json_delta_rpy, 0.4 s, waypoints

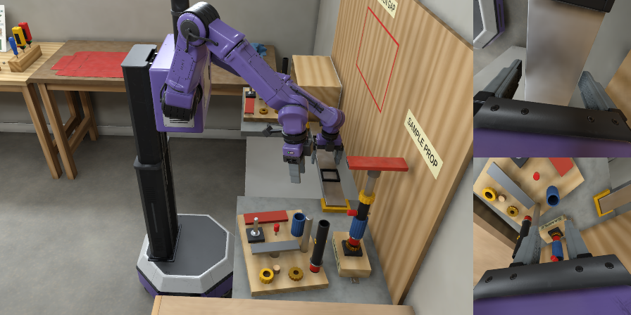R 439 -421 1075, 16 -5 -99, 34 94 0, 40. L 618 -3 813, 1 0 -100, 100 0 1, 94. Base. Camera 283 -1321 1808, -2 80 -60, 100 4 1

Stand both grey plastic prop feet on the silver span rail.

{"right": {"position": {"x": -4.4, "y": -5.1, "z": 13.6}, "rotation": {"roll": -2.0, "pitch": 0.5, "yaw": 0.5}}, "left": {"position": {"x": 0.3, "y": -0.3, "z": 14.8}, "rotation": {"roll": 0.1, "pitch": 0.0, "yaw": 0.0}}}
